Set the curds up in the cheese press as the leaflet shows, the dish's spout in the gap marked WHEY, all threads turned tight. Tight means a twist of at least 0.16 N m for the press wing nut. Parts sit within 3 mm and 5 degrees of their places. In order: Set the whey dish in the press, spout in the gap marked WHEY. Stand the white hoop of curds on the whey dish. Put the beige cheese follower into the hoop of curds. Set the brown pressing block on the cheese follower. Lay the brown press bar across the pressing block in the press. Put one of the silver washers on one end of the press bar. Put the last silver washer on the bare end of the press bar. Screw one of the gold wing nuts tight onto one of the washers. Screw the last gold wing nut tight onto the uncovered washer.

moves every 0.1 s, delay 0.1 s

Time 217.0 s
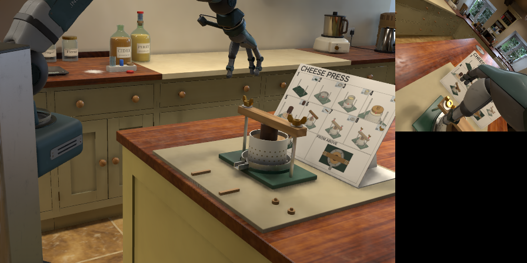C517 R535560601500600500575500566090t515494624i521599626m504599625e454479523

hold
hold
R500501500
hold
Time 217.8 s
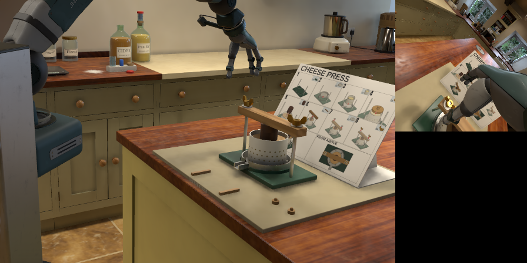C517 R535561601500600500575500566090t515494624i521599626m504599625e454479523

hold
hold
hold
hold
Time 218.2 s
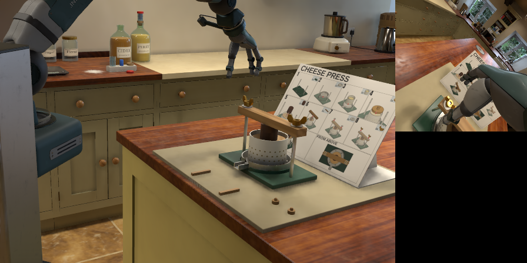C517 R535561601500600500575500566090t515494624i521599626m504599625e454479523

hold
hold
hold
hold
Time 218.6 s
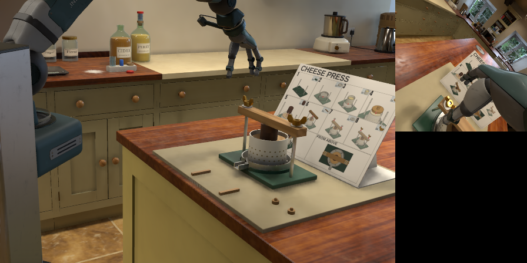C517 R535561601500600500575500566090t515494624i521599626m504599625e454479523

done
